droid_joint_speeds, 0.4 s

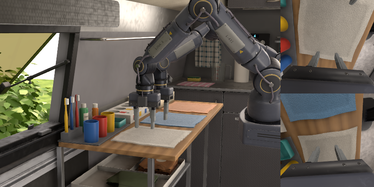R joints -32 70 11 64 -30 64 -35, 489 148 896, 0 0 -100, -100 1 0, 50. L joints 17 36 7 97 -33 48 -69, 479 307 895, 0 0 -100, -99 -17 0, 50. Torso joints 540. Base. Camera -99 1571 1239, 42 -89 -16, -90 -43 0

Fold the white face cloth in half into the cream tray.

[0.03, 0.11, 0.00, 0.01, -0.06, -0.11, -0.15, 0.55, 0.04, 0.14, -0.01, 0.01, -0.09, -0.14, -0.13, 0.55, 0.000, 0.000, 0.000, 0.000]
